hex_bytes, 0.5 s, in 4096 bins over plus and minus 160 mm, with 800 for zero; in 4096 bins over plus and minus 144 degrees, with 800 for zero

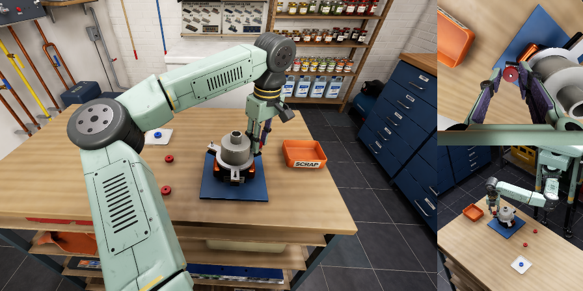R 116 367 448, 0 100 0, -83 0 -56, 32. Base. Camera 474, 0 65 76, 100 0 0

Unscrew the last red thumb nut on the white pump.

80C8017FD8017FFA36DB8800800800
